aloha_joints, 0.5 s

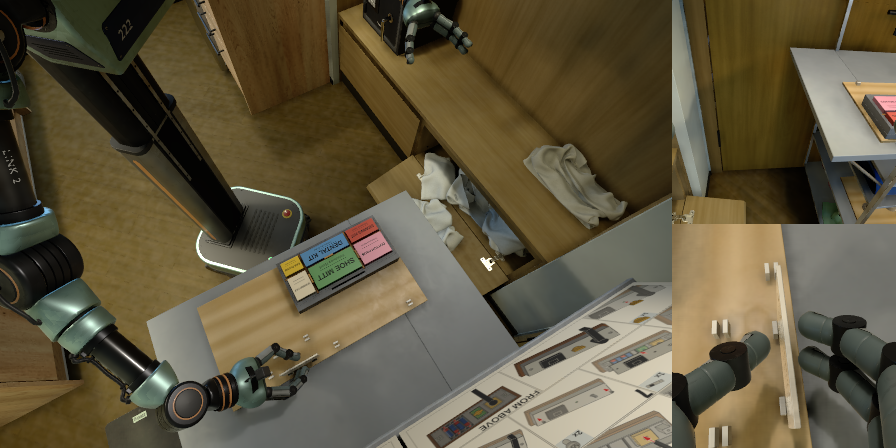R joints 0 44 56 106 -53 -6, 493 -490 61, 62 46 -64, 63 -77 6, 16, tips 0 -17 145, 12 16 146, -12 16 147. L joints 21 28 67 103 -67 8, 636 268 257, 55 -81 -21, -82 -57 6, 126, tips 0 75 145, 12 -74 147, -12 -74 147. Torso joints 890. Base. Camera 602 -469 830, -14 38 -91, 96 26 -4
[0.362, 0.486, 1.162, 1.802, -1.174, 0.144, 1.00, 0.000, 0.075, 0.145, 0.012, -0.074, 0.147, -0.012, -0.074, 0.147, -0.002, 0.760, 0.984, 1.849, -0.928, -0.111, 0.12, 0.000, -0.017, 0.145, 0.012, 0.016, 0.146, -0.012, 0.016, 0.147, 0.890, 0.000, 0.000, 0.000]

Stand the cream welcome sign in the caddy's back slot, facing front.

[0.361, 0.486, 1.162, 1.802, -1.174, 0.144, 1.00, 0.000, 0.075, 0.145, 0.012, -0.074, 0.147, -0.012, -0.074, 0.147, 0.009, 0.749, 0.963, 1.843, -0.930, -0.125, 0.06, 0.000, -0.013, 0.145, 0.012, 0.011, 0.146, -0.012, 0.011, 0.147, 0.890, 0.000, 0.000, 0.000]
